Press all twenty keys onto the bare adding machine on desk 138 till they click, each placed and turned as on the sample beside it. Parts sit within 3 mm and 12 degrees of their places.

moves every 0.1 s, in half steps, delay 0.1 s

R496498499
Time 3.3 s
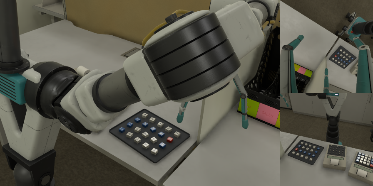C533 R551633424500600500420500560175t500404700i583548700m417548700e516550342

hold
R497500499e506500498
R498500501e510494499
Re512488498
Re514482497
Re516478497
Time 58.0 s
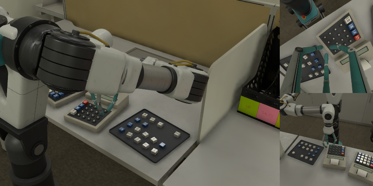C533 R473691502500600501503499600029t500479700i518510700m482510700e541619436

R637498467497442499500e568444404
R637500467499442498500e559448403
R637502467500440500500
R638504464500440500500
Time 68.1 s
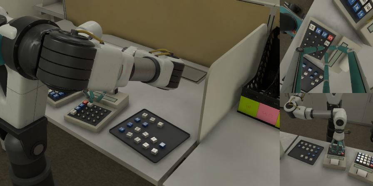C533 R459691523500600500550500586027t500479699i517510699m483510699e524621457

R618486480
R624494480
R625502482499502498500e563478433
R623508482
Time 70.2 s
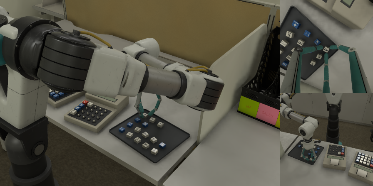C533 R508705515500600500553500585025t500481699i516510699m484509700e543621431

Rt500504500i496497500m504497500
R497500499500500500500t500504500i501500500m500500499
Rt500501500i497499499m504498499
Rt500501499i495498498m506497498
Rt500501499i493497498m507496498
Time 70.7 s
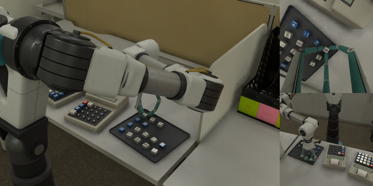C533 R508705515500600500553500585020t500484699i515508699m486507699e543621431

Ri494497499m505498499
Rt500502500i495498499
hold
R496490499
R494478500m506498498e507486502
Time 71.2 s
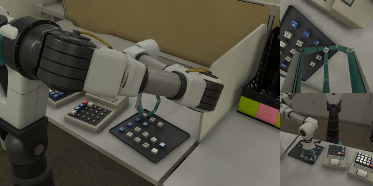C533 R508705515500600500553500585019t500484699i515508699m486507700e543621431

R481458500501500502500
R462440501502498506500
R434432500505498509500
R406438499507498513500
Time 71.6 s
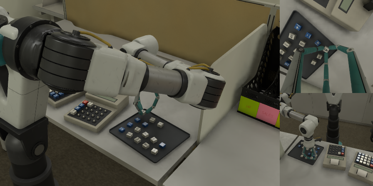C533 R504698516498600501553500585019t500484699i515508699m486507700e544618432

R384450501507498514500
R374464502508498516500
R367478502508498516500e476520523
R367488502510498518500e472526523
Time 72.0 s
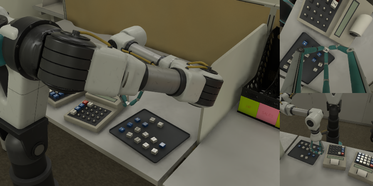C533 R484690516490599506552500586019t500484699i515508699m486507699e541621436

R367498502510498518500e468534524
R372510503510498518500e463542521
R382518503508498516500
R402524505507500513500
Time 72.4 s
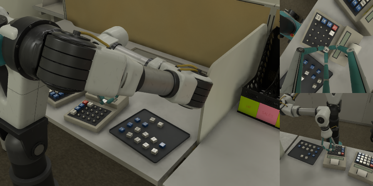C533 R461690517480597512551500586019t500484699i515508699m486507699e535627440

R429524502505500509500
R456522503504500505500
R477516502
hold
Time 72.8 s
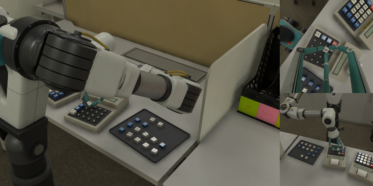C533 R449694518475596514550500586019t500484699i515508699m486507699e530632442

R496504499501500502500
Ri494499498m506499498
hold
hold
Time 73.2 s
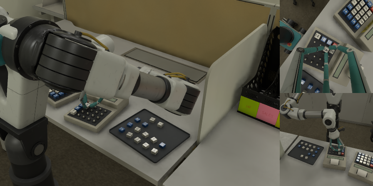C533 R449695518474595515550501586019t500484699i515508699m486507699e530632441

R498502501
R496504501501500502500m505499499
R496508501
R496508501
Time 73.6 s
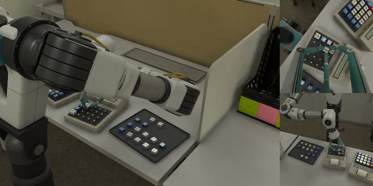C533 R449696518473595515550501586019t500484699i514508699m486507700e530633441

R496508501i495499499
hold
R496502501
Rm506499498
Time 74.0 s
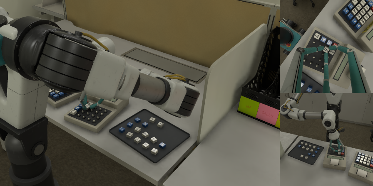C533 R448697518473595515550501586020t500484699i514508699m486507700e530633441

Ri494498498
hold
Ri495499499m506499499
hold
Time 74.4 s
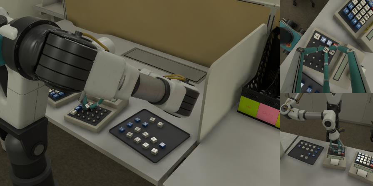C533 R448697519473595515550501586019t500484699i514508699m486507699e530633441

Ri497499499m503499499
Rt500499500i500500499m500500499
Ri501500500m499501500
Rt500498500i501501500m499501500
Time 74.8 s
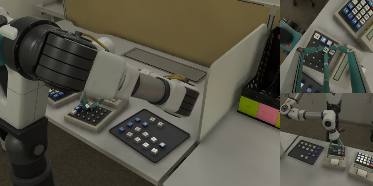C533 R448697519473595515550501586021t500484699i515508699m485507699e529633441

Rt500498500i501501500m499501500
Ri501501500m499501500
hold
hold
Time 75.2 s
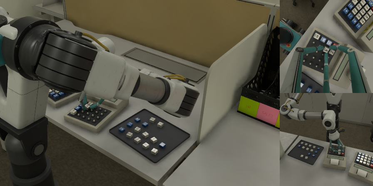C533 R448697519473595515550501586024t500481699i516509699m484509700e529633441

R496492499495500493500
R492484501493500486500
R487476505487500475500
R483478506482500468500t500502500i498499500m503499500
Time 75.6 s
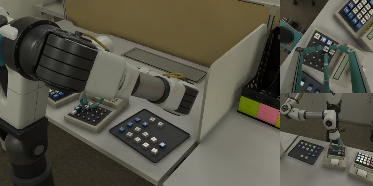C533 R448696519478597512550501586025t500481699i516509699m484509700e527631446

R483484506481500464500t500504500i496498500m505498500
R484492503482500466500t500504500
R488496502488500477500t500504500i496498500m505497500
R494498500t500504500i496498500m504497500
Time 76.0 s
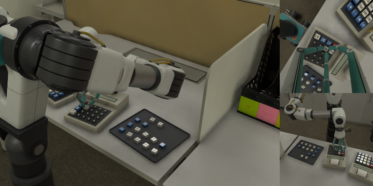C533 R447694519497600502551500586016t500486699i513508699m488507700e518626459

R497502499t500504500i496498500m504497500
R499504498t500504500i496498500m505497500
R497510499t500504500i496497500m505498500
R498514501t500504500i496497500m505498500
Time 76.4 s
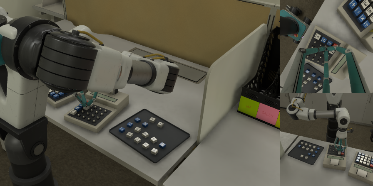C533 R447695519500600500551500586004t500491699i508505699m494503700e517626460

R498518501t500504500i496497500
R497520499t500505500i495498500
R497522499t500502499i497499499m503499499
R497520499499502498500t500504498i494497498m506497498e499502498
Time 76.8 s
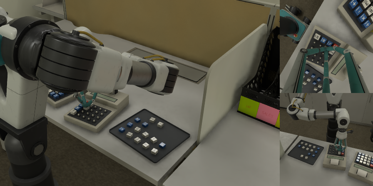C533 R447696519500600501550500586000t500493700i506503700m495502700e517627460

hold
hold
hold
R499504498
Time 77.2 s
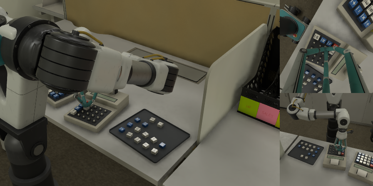C533 R447696519500600501551499586000t500493699i506502699m495501699e516626460

R499492496i495498499
R507486489t500500499i499500499m501500499
R521482480t500492500i507505500m493505500
R544482461t500487501i512507500m487508500
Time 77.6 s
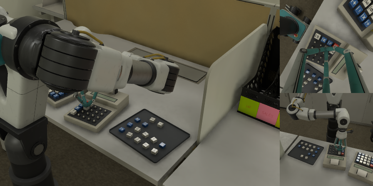C533 R449695518501600500551500586003t500491699i507504699m494503699e518626459

R564484446t500488501i511507501
R584488430m493504500
R595490420e587486410
R599494414500502500500e588482399
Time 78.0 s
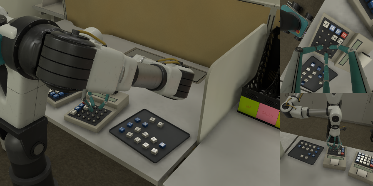C533 R462692507500600501551499586028t500479700i518510700m482510699e531625447

R601496414
R601498414
R603500413497502499500
R603502413
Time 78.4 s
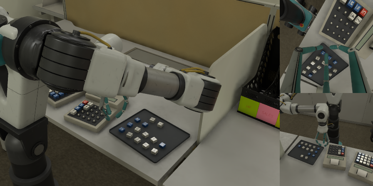C533 R480692492500600501552499585029t500479700i518510700m482510699e545622427

R602504416
R602506416e547462367
R602510416500502500500e539458363
R600514416e529456365
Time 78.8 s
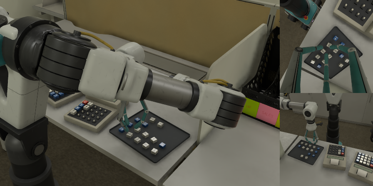C533 R499693477500600501553499585029t500479700i518510700m482510699e553616404

R595520420
R580522432499502498500
R564526446
R539524465
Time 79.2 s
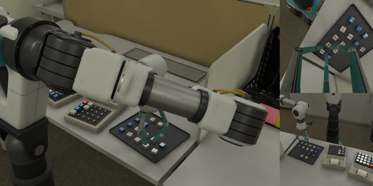C533 R514697464500600501554499584029t500479700i518510700m482510699e555610384

R521522480
hold
hold
R498500501
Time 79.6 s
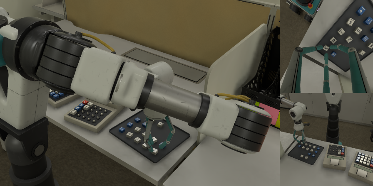C533 R516701462500600500554499584029t500479700i518510700m482510699e555610381

hold
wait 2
R497506499498500501500
R497514499
R497520499498502501500
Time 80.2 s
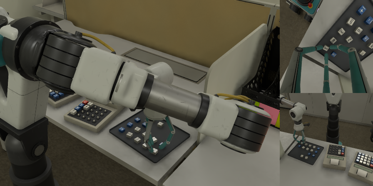C533 R516702462500600500554500584029t500479700i518510700m482510699e555611382

R497520499t500503500i497498500m502499500
R497516499t500505500i495497500m504498500
Rt500505500i495497500m504498500
R498504501t500505500i496498500m504498500
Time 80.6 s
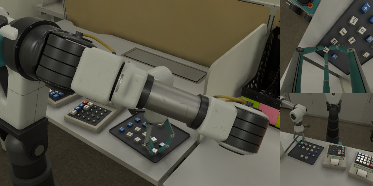C533 R516705462500600499555501584021t500484700i515508700m485509699e554612382

Rt500502499i495498498m503498499
Rt500502499i495497498m504498499
Ri495498498m504498498
hold
Rm504499499
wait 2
R496484501
R489468506501500502500
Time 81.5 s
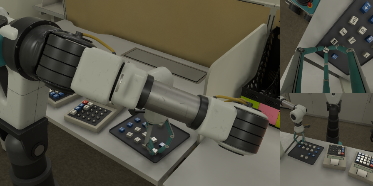C533 R516705462500600499555501584019t500485699i514507699m485508699e554612382

R471450519503498503500
R449440535504498505500
R423440552505498509500e503500558
R406448565504498511500i496499499m505499499e500508578
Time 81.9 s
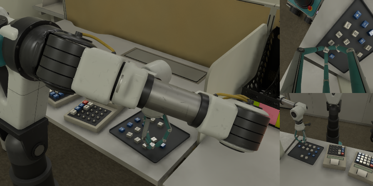C533 R511697466498600501554500584019t500485699i513507699m485508699e555612387

R396458572507498513500e493516589
R391468576507496513500e485526596
R387478578507496513500e481530596
R387484578507496513500
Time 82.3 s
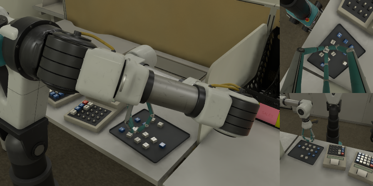C533 R493690479491599505553501585019t500485699i514507699m485508699e553616405

R385488578509498514500
R385494578509498514500m505499498
R385498578509498514500
R387504578508498512500e449534586
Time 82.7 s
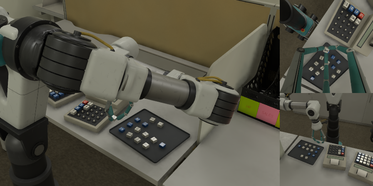C533 R473689493483598509551501586019t500485699i514507699m485508699e546623422

R389510577508498512500e447532580
R394514573508496512500
R409518561508498510500
R428520549507498508500
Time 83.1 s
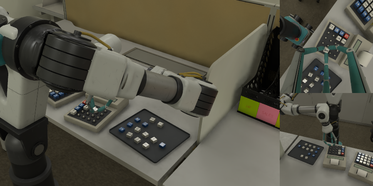C533 R454691506476596512549501587019t500485699i514507700m485508699e536628436

R449520531i495500499
R470518517503500503500
R484510508
hold
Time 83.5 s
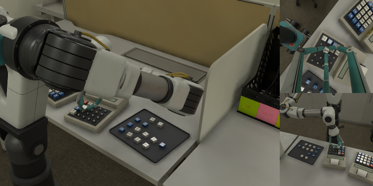C533 R446694512473595514549501587019t500485699i514508700m485508699e532632440

hold
hold
R496504499502504499500
R494508500504506499500
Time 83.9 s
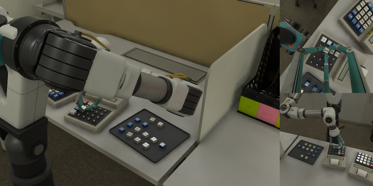C533 R445695512473595515550500587019t500485699i514508700m485508699e531632439

R493510498504506499500
R494510500501504497500
R496508499
R496506501
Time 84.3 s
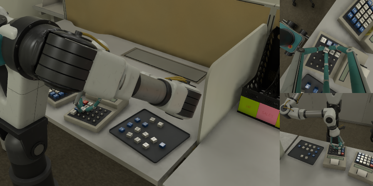C533 R445697513474595517552499585019t500485699i514508700m485508699e530634439

R496504501
hold
Rm505500499
R497498499
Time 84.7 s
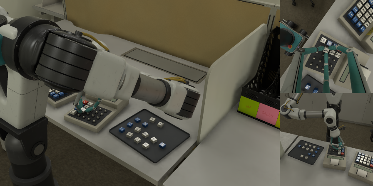C533 R445698513475595517552499585019t500485699i514508700m485508699e530634439

hold
hold
Rt499500500i497499499m503499499
Ri499500500m500499500
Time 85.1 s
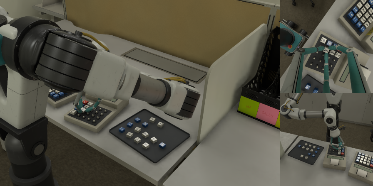C533 R445697513475595517552499585019t500485699i514508700m485509699e530634439

Rt500499500i501501500m499500500
Rt500498500i502501500m499501500
Rt500497500i502501500m499502500
Rt500498500
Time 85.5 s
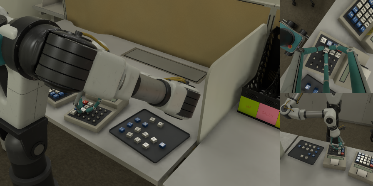C533 R445697513475595517552499585023t500483699i515508700m483509699e530634439

Ri502501500
Rm500499500
Rm501499500
Ri502501501
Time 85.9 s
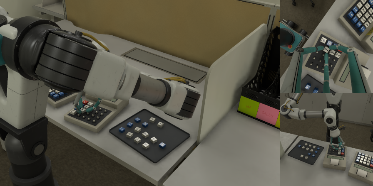C533 R445697513475595517552499585024t500482699i515508699m483509699e530634439

hold
Ri502502501
hold
R494492502496500495500
R492484503492500488500i503502501
R489480506486500477500
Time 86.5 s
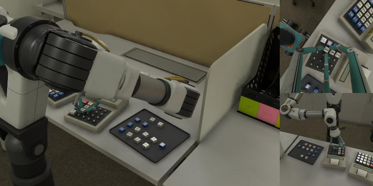C533 R444696513477596515552499585025t500482699i517510700m484509699e529633441

R487480507481500469500t500501500i497498499m502499500
R486484507477500466500t500504500i494497499m504498500
R487490507480500467500i494497499m504498500
R493496505486502477500t500504500i496497500m504498500
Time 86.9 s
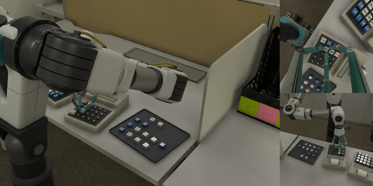C533 R444694513495600503552500585016t500486699i513508699m487507699e520628456

R496500501t500504500i496497500m504498500e483486525
R499502498i496498500m504498500
R497504499t500504500i496498500m504498500
R497508499t500504500i496498500m504498500
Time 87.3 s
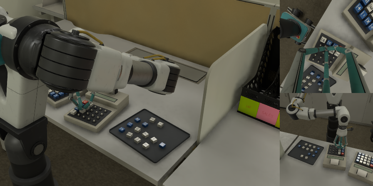C533 R444695513500600500553500585006t500490699i508505699m492505699e518626459

R497512499i496498500m504498500
R497518499t500504500i496498500m504497500
R497520499t500504500i496498500m504498500
R497522499m504498500
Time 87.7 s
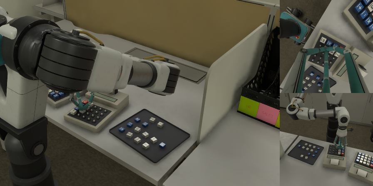C533 R444696513500600501553499585000t500494699i505503699m494503699e518627459

Rt500503499i496498499m504498499
Ri495497498m505497498
hold
hold
hold
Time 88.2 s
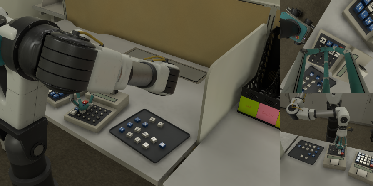C533 R444696513500600501552500585000t500494699i505503699m494503699e517627459

R497506499
R499494498
R508486493500502500500t500499500i499500500m501500500
R523482488500508500500t500491500i507504500m493504500
R548480479500522500500t500486500i512507500m488507500
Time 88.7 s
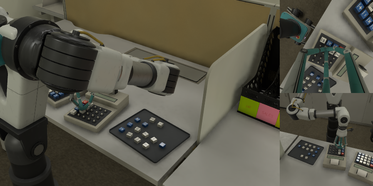C533 R445695513500600500553500585001t500493699i505503699m494503699e519627458

R570484471500538500500i512507500
R593488463500552500500e567502430
R609492460500560500500m498502500e572500415
R616496457500564500500e571500407
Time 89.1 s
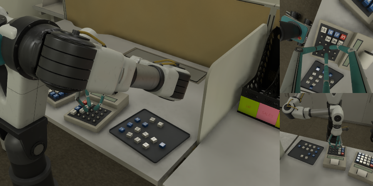C533 R458693508499600501571500570028t500479699i518510699m483510699e530627447

R616500457500566500500e566502403
R616506455497566499500e559502401
R614508456497566499500e552500399
R612514457497566499500e545498399
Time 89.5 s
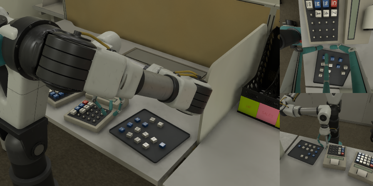C533 R479693500499600501593501537029t500479699i518510699m482511699e540627429

R606520459499562498500
R590528466499554498500
R569532474500544500500
R541530484500528500500
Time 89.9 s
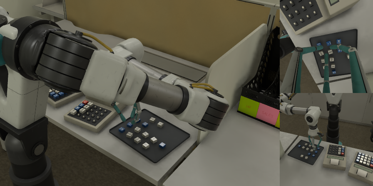C533 R497697493499600500600501502029t500479699i518510699m482511699e545628415

R520522491499516498500
R506512498
hold
R498500501
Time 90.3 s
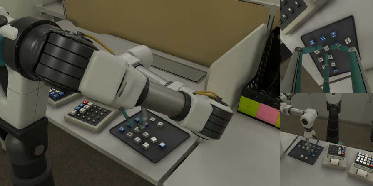C533 R501701492500600500600500492029t500479699i518510699m482511699e545629412

hold
hold
R497506499
R497514499
R495518498502500499500
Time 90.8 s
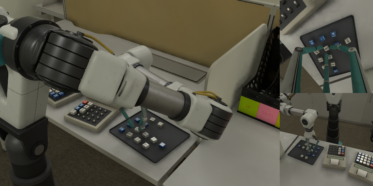C533 R501702492500600500600500492029t500479699i518510699m482511699e545629412

R496518499t500502500i498499500m502499500
R496514499t500504500i496498500m503498500
R497510499t500504500m503498500
Rt500504500i496498500m503498500
